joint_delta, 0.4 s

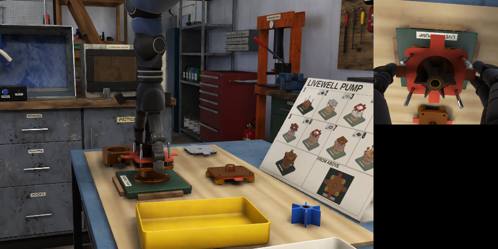R joints 110 18 -110 124 -69 8 115, 566 22 86, 1 0 -100, 19 98 0, 138, tips 0 -82 178, 15 79 179, -15 79 179. Torso joints 656. Base. Camera 152 -927 331, 47 87 -16, 88 -47 1

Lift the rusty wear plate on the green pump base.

R514504513502491520499485t500509502i500495501m500495501 B500500500
